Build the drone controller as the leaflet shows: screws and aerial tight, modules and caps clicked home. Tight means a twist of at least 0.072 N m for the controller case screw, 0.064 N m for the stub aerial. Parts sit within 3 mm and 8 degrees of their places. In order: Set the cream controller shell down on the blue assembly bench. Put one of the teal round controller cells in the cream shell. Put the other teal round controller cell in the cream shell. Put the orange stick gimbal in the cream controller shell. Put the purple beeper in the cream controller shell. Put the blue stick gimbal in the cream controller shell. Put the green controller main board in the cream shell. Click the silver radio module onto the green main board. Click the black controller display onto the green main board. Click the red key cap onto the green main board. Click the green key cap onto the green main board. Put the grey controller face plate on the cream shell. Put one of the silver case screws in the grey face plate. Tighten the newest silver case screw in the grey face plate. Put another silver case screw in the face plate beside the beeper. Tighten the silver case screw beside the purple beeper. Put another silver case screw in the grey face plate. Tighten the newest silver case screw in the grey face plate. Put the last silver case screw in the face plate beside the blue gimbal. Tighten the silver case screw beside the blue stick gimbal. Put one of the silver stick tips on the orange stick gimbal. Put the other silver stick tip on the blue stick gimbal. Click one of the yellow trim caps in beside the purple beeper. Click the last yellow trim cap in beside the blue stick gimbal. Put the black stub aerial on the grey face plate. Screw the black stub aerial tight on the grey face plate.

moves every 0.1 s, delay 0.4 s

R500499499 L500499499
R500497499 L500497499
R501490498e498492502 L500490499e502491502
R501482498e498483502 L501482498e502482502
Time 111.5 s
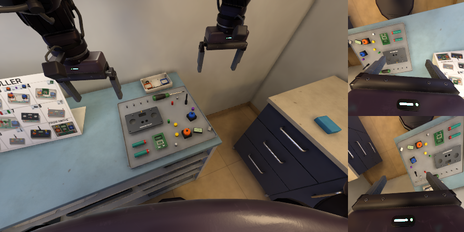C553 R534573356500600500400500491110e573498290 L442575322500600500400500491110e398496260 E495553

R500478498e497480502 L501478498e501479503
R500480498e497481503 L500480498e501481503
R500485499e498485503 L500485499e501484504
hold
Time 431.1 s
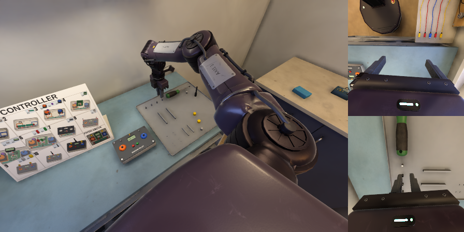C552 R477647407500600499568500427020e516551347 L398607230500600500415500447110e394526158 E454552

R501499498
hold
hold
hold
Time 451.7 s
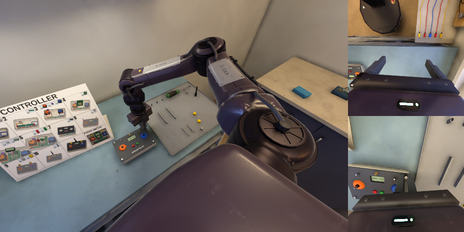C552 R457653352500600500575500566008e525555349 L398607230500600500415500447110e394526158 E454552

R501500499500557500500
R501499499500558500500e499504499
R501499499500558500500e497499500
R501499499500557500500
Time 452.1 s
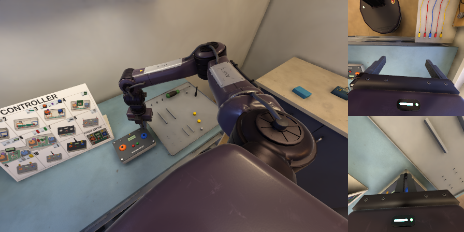C551 R457653352500600500599500483008e526558349 L398607230500600500415500447110e394526158 E454552

R501499499500557500500e497500500
R501500499500558501500
R500499499500558501500e497499500
R501500499499557500500
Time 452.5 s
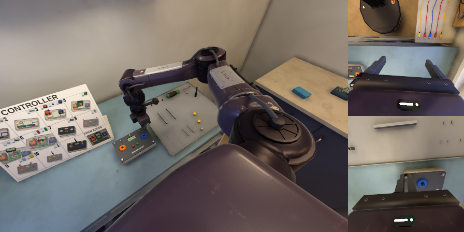C551 R457653352500600500549500413008e527560348 L398608230500600500415500447110e394526158 E454552

R501500499499557500500e499505499
R501500499500554500500
R501500500500533500500
R501500500500511500500
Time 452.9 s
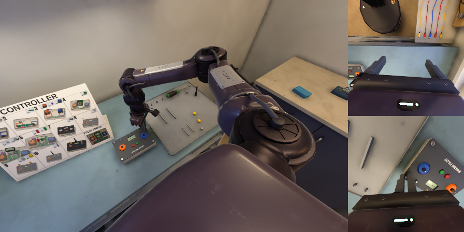C551 R457653352500600500464500407008e527560349 L398607230500600500415500447110e394526158 E454552

R501499500500502500500
hold
R501499500500500500510
R501499500500500500507
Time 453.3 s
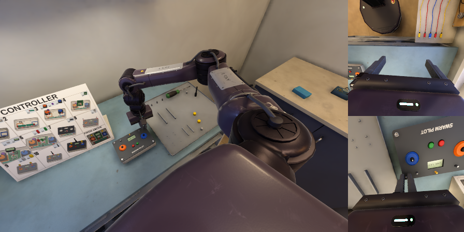C551 R457653352500600500411500454008e527562348 L398608230500600500415500447110e394526158 E454552

hold
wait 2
R501500499
R501500499500496501500
R501499499500475501500
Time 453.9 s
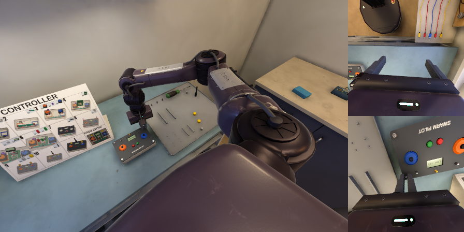C551 R457653352500600500410500456008e527563348 L398608230500600500415500447110e394526158 E454552

R501499499500454500500e494490501
R501499499500445500500
R501498500501443500500
R501499500501442500500
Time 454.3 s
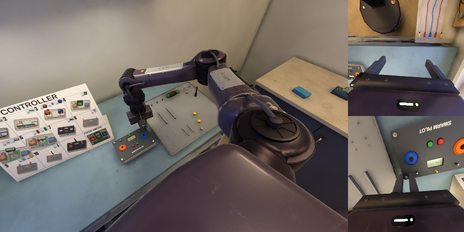C551 R457653352500600500412500453015e528563348 L398608230500600500415500447110e394526158 E454552

R501499499500443500500
R501499500500443500500e495489500
R501499500500442500500
R500499499500442500500
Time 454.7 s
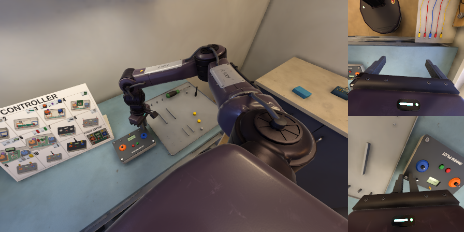C551 R457653352500600500471500404015e527558349 L398607230500600500415500447110e394526158 E454552

R500499499500443500500
R501499499500443500500e493489499
R501499500501443501500
R501499500501443501500
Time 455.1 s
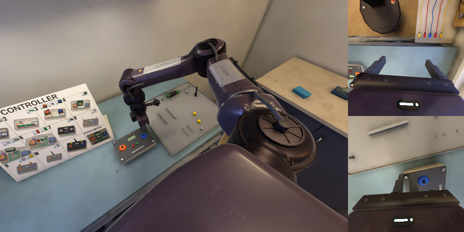C551 R457653352500600500555500417015e525555349 L398608230500600500415500447110e394526158 E454552

R501499500500442500500
R501499499500443500500e491488498
R501499499500443500500
R501500500500443500500
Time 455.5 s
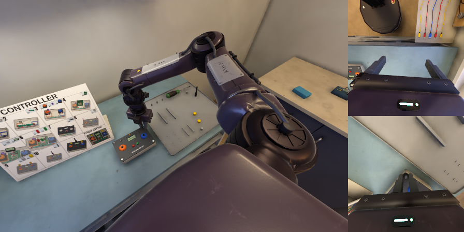C551 R457653352500600500599500490015e524550349 L398607230500600500415500447110e394526158 E454552

R501500500500443500500e496496499
R501499499500442500500
R502499499500442500500e499500500
R501499500500443501500e499502500
